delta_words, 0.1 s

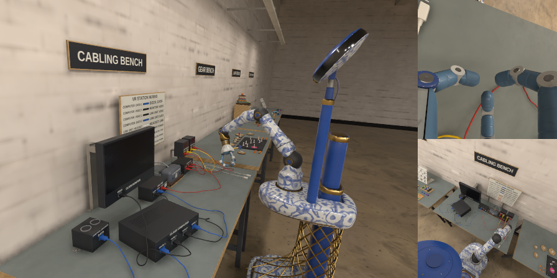R 183 597 1649, 22 83 -51, -65 -27 -71, 24, tips 0 -20 133, 17 10 133, -17 10 133. Base. Camera 702, 1 24 97, 100 -6 0

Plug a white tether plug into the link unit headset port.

R right 25 down 6 away 20 ccw 9 open 1i500500500m500500500 B500500500
